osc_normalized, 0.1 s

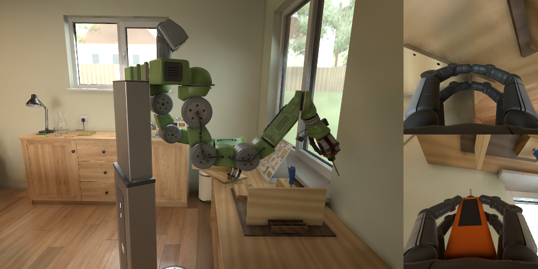R 589 -419 1102, 53 -19 -83, 34 94 1, 29, tips 18 -23 145, 18 23 144, -18 26 146, -18 -25 146. L 587 190 759, -5 10 -99, -89 -45 0, 0, tips 18 8 130, 18 -6 130, -18 -9 131, -18 8 131. Base. Camera -334 -966 1362, 49 85 -20, 87 -50 1

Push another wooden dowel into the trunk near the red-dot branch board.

[0.000, 0.000, 0.000, 0.000, 0.000, 0.000, 0.77, 0.000, 0.000, 0.000, 0.000, 0.000, 0.000, 0.000, 0.000, 0.000, -0.006, 0.000, 0.000, 0.000, 0.000, 0.004, 0.000, 0.000, 0.000, 1.00, 0.000, 0.000, 0.000, 0.000, 0.000, 0.000, 0.000, 0.000, 0.000, 0.000, 0.000, 0.000, 0.000, 0.000, 0.000]
